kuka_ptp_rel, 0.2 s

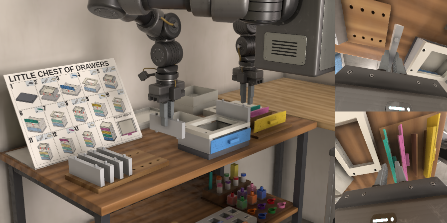R joints 91 37 -121 112 -61 -10 75, 448 -273 871, 0 0 -100, -100 6 0, 21. L joints 93 29 -118 122 -66 -11 -2, 415 206 906, 1 0 -100, -3 -100 0, 13. Torso joints 799. Camera -587 1286 1361, 65 -71 -28, -74 -68 0

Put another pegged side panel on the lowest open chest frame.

R: PTP_REL {A1 -0.29, A2 -0.16, A3 0.02, A4 -0.14, A5 0.05, A6 -0.23, A7 0.02}
L: PTP_REL {A1 0.54, A2 -6.31, A3 1.46, A4 1.16, A5 -1.09, A6 0.65, A7 7.37}
L: GRIP(0.0)
SET_torso({t1 2.3})
